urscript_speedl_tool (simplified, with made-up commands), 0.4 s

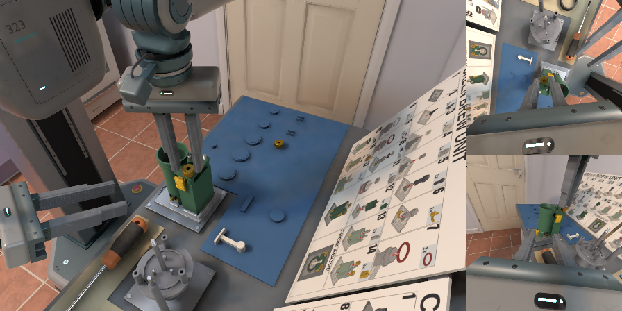R -228 440 353, 76 34 55, 59 0 -81, 46. L -94 382 379, 0 100 0, -100 0 8, 27. Camera 538, -3 70 72, 100 4 0

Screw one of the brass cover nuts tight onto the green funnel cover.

right: speedl(in_tool([0.000, 0.000, 0.000, 0.00, 0.00, 0.00]), a=5)
right: rq_move(164)
left: speedl(in_tool([0.002, -0.001, -0.003, 0.00, 0.00, -1.90]), a=5)
left: rq_move(202)
